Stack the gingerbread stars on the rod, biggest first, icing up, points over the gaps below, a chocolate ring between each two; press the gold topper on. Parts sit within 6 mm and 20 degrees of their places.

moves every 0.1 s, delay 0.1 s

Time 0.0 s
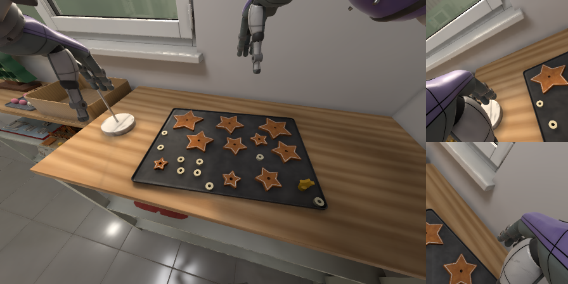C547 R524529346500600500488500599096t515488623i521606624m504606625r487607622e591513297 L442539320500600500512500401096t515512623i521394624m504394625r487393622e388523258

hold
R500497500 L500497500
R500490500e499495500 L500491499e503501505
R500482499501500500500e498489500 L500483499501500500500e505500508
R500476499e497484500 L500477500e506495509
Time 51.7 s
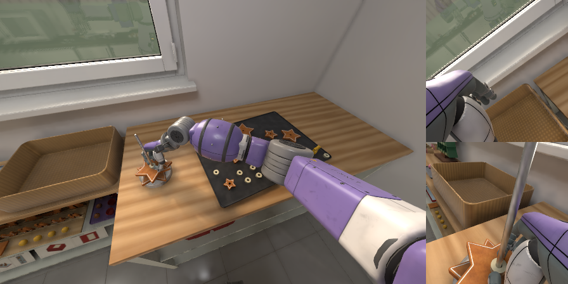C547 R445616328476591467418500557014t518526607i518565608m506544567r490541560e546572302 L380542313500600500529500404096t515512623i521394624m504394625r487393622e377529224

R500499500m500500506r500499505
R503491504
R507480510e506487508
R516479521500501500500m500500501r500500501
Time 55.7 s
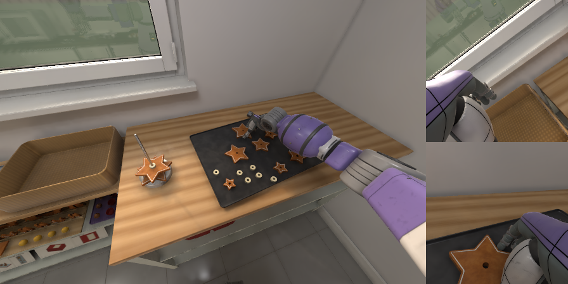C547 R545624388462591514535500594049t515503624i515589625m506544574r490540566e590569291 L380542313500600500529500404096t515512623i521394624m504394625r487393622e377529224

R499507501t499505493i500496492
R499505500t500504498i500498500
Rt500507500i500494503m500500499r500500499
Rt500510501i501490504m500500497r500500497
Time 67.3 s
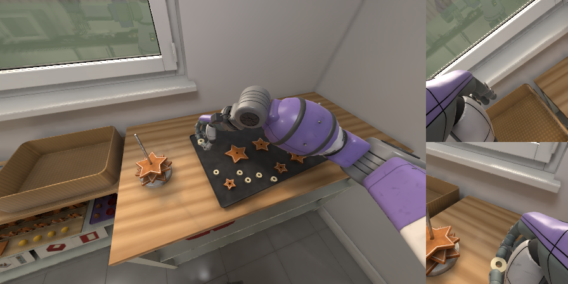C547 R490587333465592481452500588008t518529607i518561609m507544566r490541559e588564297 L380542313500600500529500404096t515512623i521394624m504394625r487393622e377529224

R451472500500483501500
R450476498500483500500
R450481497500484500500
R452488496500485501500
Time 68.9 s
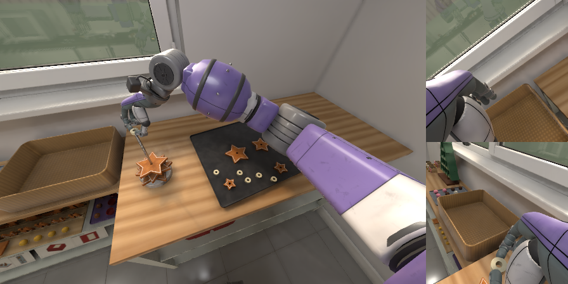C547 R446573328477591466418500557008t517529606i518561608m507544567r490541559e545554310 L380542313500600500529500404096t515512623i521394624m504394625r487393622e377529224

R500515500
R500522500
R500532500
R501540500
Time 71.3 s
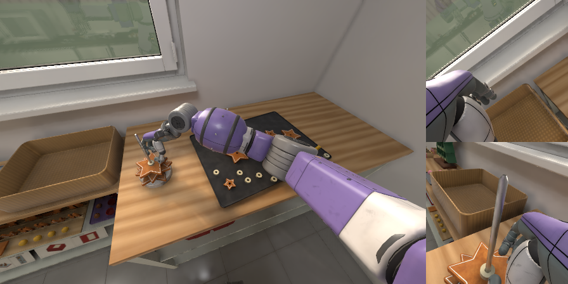C547 R449605332476591467418500558018t516523607i517570608m507544574r490540566e548569304 L380542313500600500529500404096t515512623i521394624m504394625r487393622e377529224

R543499525500508500500t498489504i498511504
R548503516500512500500t498485512i498516513
R551507509500515500500t499487514i499513513e548504489
R551508504500515500500e548503486
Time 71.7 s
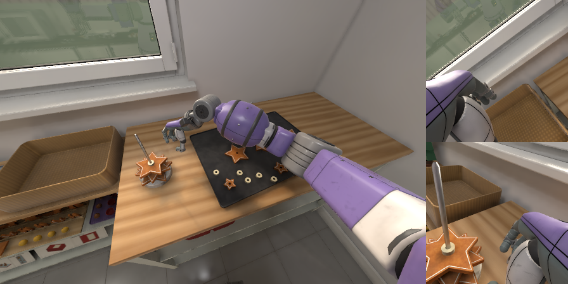C547 R467604343473591470426500567033t515514611i515581613m507544574r490540566e562569303 L380542313500600500529500404096t515512623i521394624m504394625r487393622e377529224

R551508503500515500500t500497504e546503482
R551509504500516500500t499499501e543503480
R551508504500516500500t500499500
R551509503499516500500
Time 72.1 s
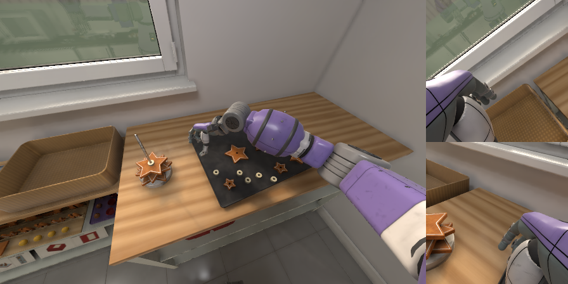C547 R489607345466591478444499583045t515506621i515588622m507544574r490540566e582570296 L380542313500600500529500404096t515512623i521394624m504394625r487393622e377529224

R551508503499516500500
R551509504500516499500t501500500
R550509504500515499500
R549508504500515500500
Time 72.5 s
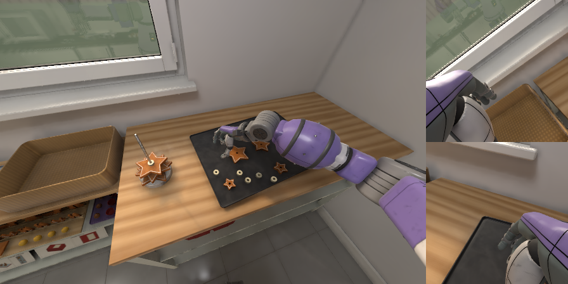C547 R511611347462591486466500594046t515505621i515588622m507544574r490540566e598569285 L380542313500600500529500404096t515512623i521394624m504394625r487393622e377529224

R549508503500515500500
R546508503500515500500t499500500e523488479
R540507502500513500500
R526505502500508500500
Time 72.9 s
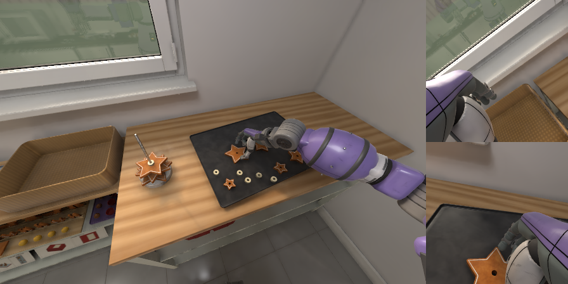C547 R533615349459591496489500599045t515506621i515588622m507544574r490540566e610565274 L380542313500600500529500404096t515512623i521394624m504394625r487393622e377529224

R511502501
hold
R500500500
hold
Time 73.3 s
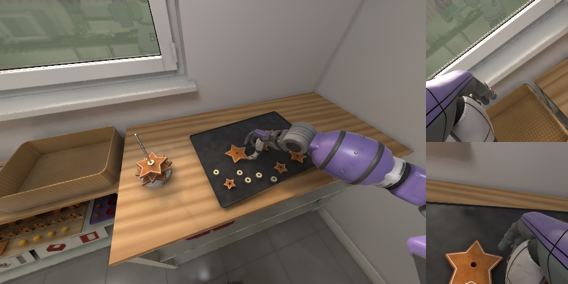C547 R540616349459591499496500600045t514506621i515588622m507544574r490540566e613564271 L380542313500600500529500404096t515512623i521394624m504394625r487393622e377529224

R494504503
R485509507
R483512507
R487513505
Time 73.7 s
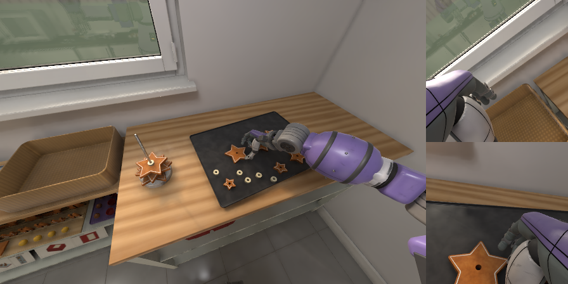C547 R536618351459591498495500600045t514506621i515588622m507544574r490540566e610566273 L380542313500600500529500404096t515512623i521394624m504394625r487393622e377529224

R493514502
R497514500i500499499
R499511500t501504494i500495492
R499508500t501505491
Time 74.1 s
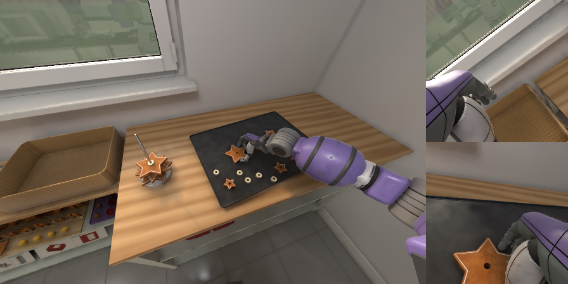C547 R533624352459591498495500600045t515506621i515587621m507544574r490540566e606570275 L380542313500600500529500404096t515512623i521394624m504394625r487393622e377529224

R498507500t500506491i500496492
R497506500t500505492i501496492
R498504500t500502502i500497501
Rt500505503i501493502m500500498r500500498
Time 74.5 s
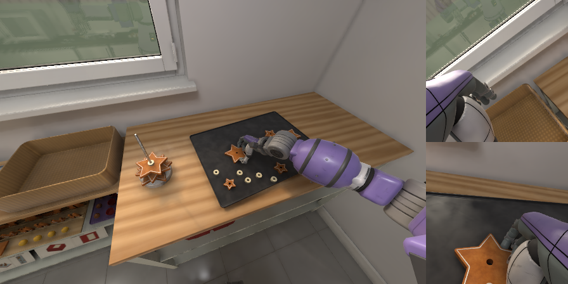C547 R532627352459591498495500600037t516511611i515583611m507544574r490540566e605572275 L380542313500600500529500404096t515512623i521394624m504394625r487393622e377529224

Rt500509504i501489503m500500497r500500497
Ri501489500
R500504499t500511499i501489497m500500497r500500497
R500498499m500500497r500500497
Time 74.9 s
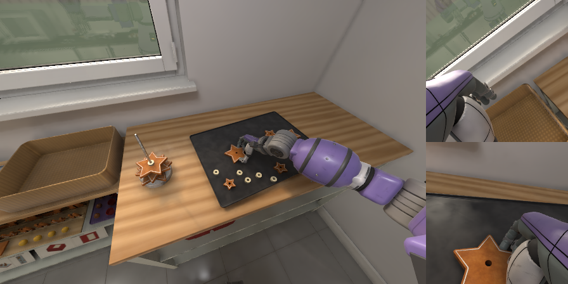C547 R532626352459591498495500600036t516511614i515582615m507544571r490540563e605572275 L380542313500600500529500404096t515512623i521394624m504394625r487393622e377529224

R499487499m500500497
R492473499500499500500m500500497r500500497
R483464496500497500500
R473461494500494500500m500500497r500501497
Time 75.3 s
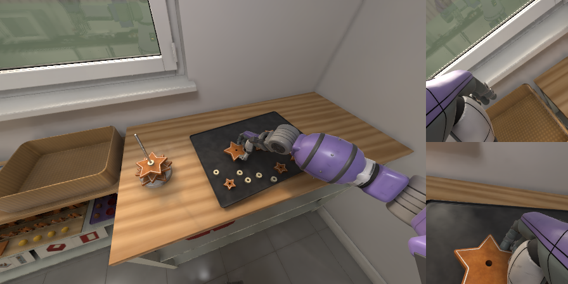C547 R530618351459591497494500600036t515511614i515581614m507544568r490540560e606570275 L380542313500600500529500404096t515512623i521394624m504394625r487393622e377529224

R466463492500492500500e490493518
R462464491500491500500m500500497r500501498e486493521
R461465491500491500500
R462466491500491500500
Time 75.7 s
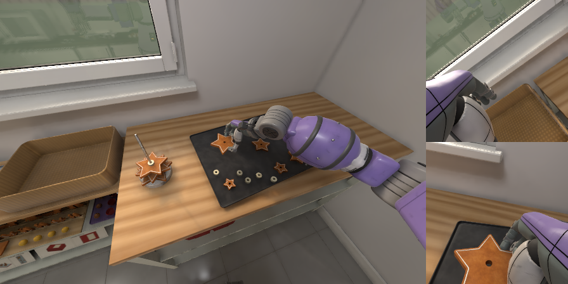C547 R515602348460591493483500598036t515511614i515581613m507544565r490541557e602567283 L380542313500600500529500404096t515512623i521394624m504394625r487393622e377529224

R462465491500491500500m500501498r500501499
R462465491500491500500
R462465491500491500500
R461464491499491501500
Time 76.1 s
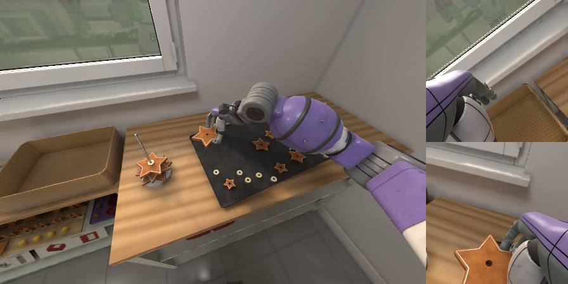C547 R498587344462592488469500595037t515511614i515581613m507545562r490542556e592565293 L380542313500600500529500404096t515512623i521394624m504394625r487393622e377529224

R462466491499492501500
R461469490500492500500e468484522
R457474489500491500500
R456482489500491500500
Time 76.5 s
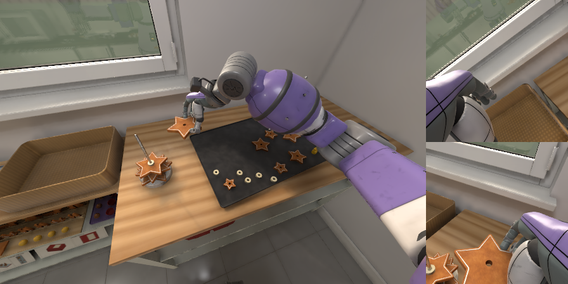C547 R481572339463591482457500590037t515511614i515581613m507545562r490542556e578560303 L380542313500600500529500404096t515512623i521394624m504394625r487393622e377529224

R459491489500492500500
R471496492501495501500
R488499497501498501500
hold
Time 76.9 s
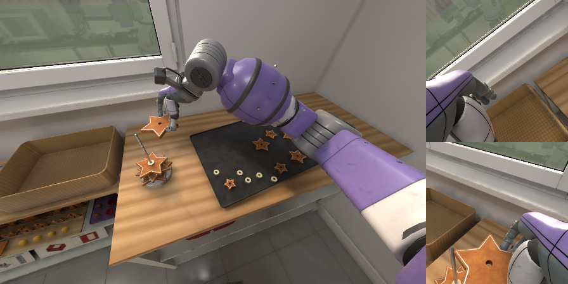C547 R466569335465591479448500586037t515511614i515581613m507545562r490542556e564556308 L380542313500600500529500404096t515512623i521394624m504394625r487393622e377529224

R501499500
hold
R500500500
R497500499
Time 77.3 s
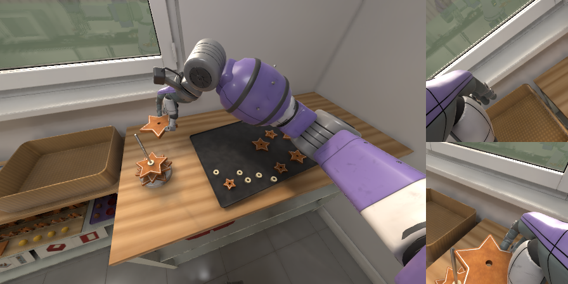C547 R466568335465591479448500586037t515511614i515581613m507545562r490542556e563556309 L380542313500600500529500404096t515512623i521394624m504394625r487393622e377529224

R484500495
R470500491t502511498r500501500
R464500489499500500500
R467501490
